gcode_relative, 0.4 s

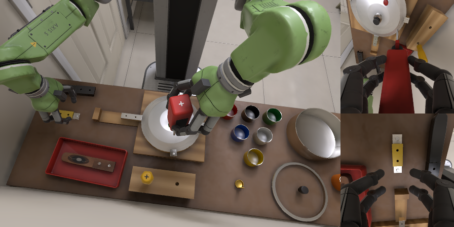R 494 -341 82, -6 1 -100, -100 -1 6, 45, tips 18 -31 146, 18 31 146, -18 31 146, -18 -31 146. L 547 22 274, 17 -47 -87, 94 34 0, 35, tips 19 25 146, 18 -26 146, -18 -26 146, -18 25 146. Base. Camera 716 1 695, -38 0 -93, -12 99 4

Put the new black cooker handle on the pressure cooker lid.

T1 G91 G1 X-67.9 Y-36.2 Z-7.9 A-0.4 B1.7 C1.7 S45.5
T2 G91 G1 X0.0 Y0.0 Z0.0 A0.0 B0.0 C0.0 S20.5
